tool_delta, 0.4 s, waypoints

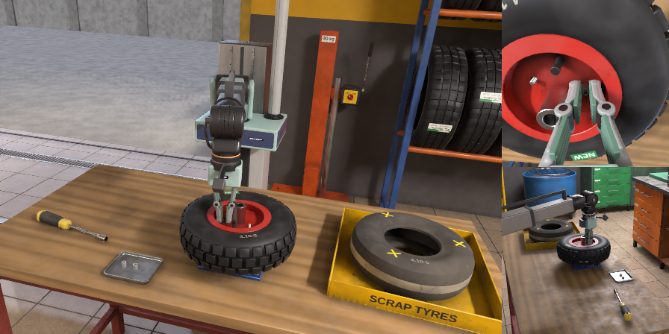R -38 461 793, 0 100 0, -100 0 5, 9. Base. Camera 586, 2 39 92, 100 -5 0

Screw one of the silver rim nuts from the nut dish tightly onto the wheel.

R500500500499500623491
